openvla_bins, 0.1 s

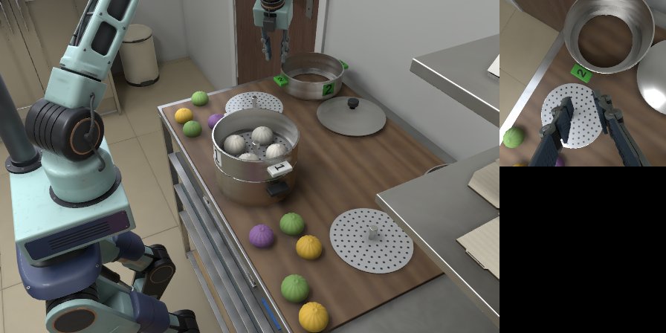R 79 -338 1272, 10 51 85, 95 19 -23, 34. Base. Camera 789, -1 -75 -67

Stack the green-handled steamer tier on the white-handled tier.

132 119 144 132 129 127 63 128 128 128
